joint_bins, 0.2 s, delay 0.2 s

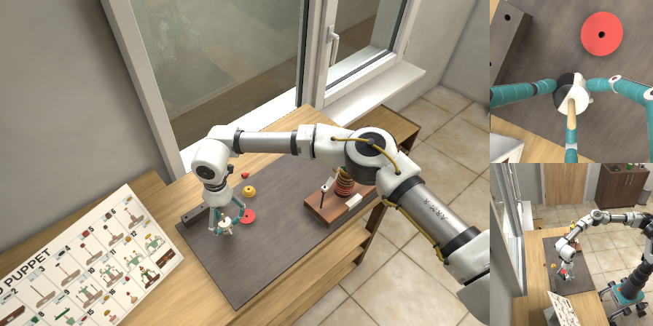R joints 98 21 -107 55 -78 80 38, 691 -97 69, 0 0 -100, -100 9 0, 40, tips 0 -26 199, 23 13 199, -23 13 199. Torso joints 313. Base. Camera 232 157 950, 51 -40 -76, -68 -73 -7

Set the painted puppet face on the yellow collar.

131 128 129 128 129 131 128 33 128 128 128 128 128 128 128 128 128 128 128 128 128
